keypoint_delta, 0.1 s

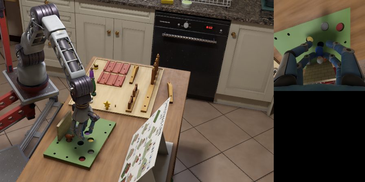R -176 1162 1292, 0 100 1, -55 1 -84, 35, tips 18 -26 147, 18 25 146, -18 18 146, -18 -17 145. Base. Camera 1253, 3 58 81, 100 -5 0

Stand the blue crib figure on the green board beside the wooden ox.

R499523494505500501495500497i500500500m500494498r500506498 B500500500
